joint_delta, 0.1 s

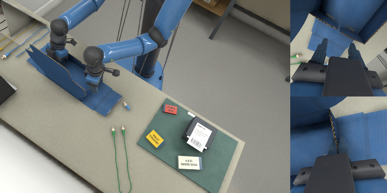R joints -7 -1 94 -1 -69 3, 522 -163 841, 42 4 -90, 8 -100 0, 7. L joints -17 10 97 0 -106 -49, 477 94 906, 1 -1 -100, -91 -40 -1, 56. Torso joints 757. Base. Camera 758 469 1754, -41 -18 -89, -62 77 13

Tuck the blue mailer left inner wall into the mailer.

R501502487502509499498 L539485503500523687497 B500500500
